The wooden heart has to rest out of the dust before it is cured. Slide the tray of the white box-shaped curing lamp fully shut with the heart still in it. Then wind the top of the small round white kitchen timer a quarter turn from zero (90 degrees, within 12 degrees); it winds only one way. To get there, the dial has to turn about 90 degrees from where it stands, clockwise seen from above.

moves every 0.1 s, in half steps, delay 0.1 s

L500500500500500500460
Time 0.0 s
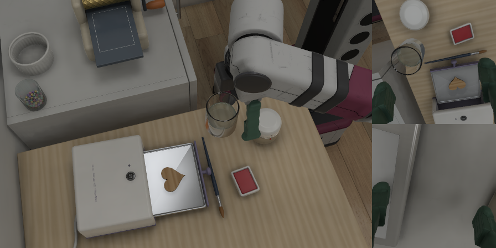C564 R431684460500600500525500403100e490637472 L520660335500600500525500403100e575622320

L500504498502488500460
L499512496504472501460
L499522494509452505500
L499528492511432505460
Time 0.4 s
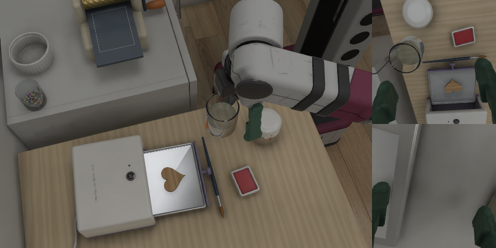C564 R431684460500600500525500403100e490637472 L520662334499600502540503408090e576622321

L499532490513422504460
L498532488513420506460
L498532488513418506460
L499532490513418506460
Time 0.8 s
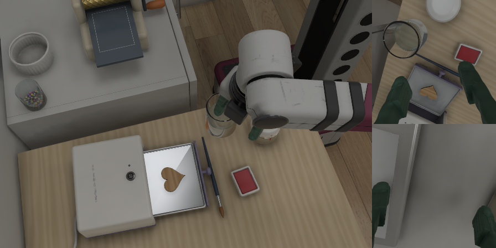C564 R431684460500600500525500403100e490637472 L519669332492599510584512447054e582622321

L499530490515418506460
L499530490515418506460
L497532490513420506500
L496532488513420504500
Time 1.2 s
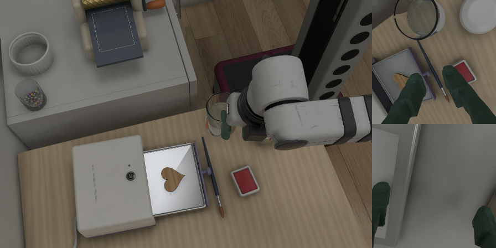C564 R431684460500600500525500403100e490637472 L519676329481597512598519509018e588622322

L498534488513418504500
L498538488513418506500
L498542486513420506500
L498542486513418506500
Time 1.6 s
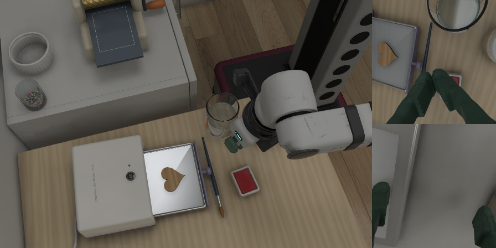C564 R431684460500600500525500403100e490637472 L518684326471596506573518566000e593625324

L498536488513422504500
L499532490513430504500
L499526492509442505500
L501520494506454503500
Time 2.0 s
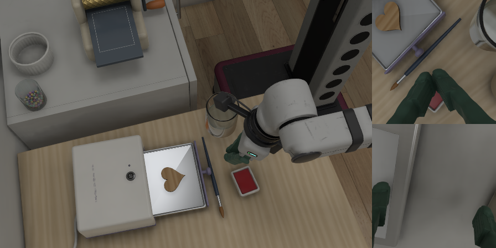C564 R431684460500600500525500403100e490637472 L518692324467594497525512596000e595631328

L501512496504472501500
L500504498502488500500
L500500500500498500500
hold
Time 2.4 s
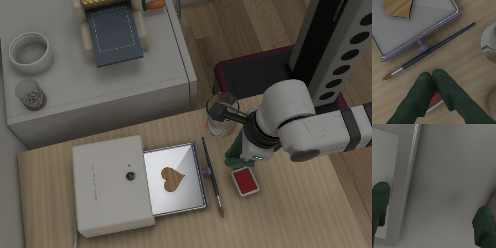C564 R431684460500600500525500403100e490637472 L518695323467594494507509599000e595633329

hold
L496510501
L488524500
L484534498
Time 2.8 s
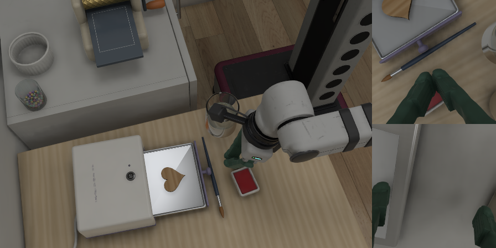C564 R431684460500600500525500403100e490637472 L517696323466594494508509599000e595634330

L481540497
L479532497
L479518497
L473508496
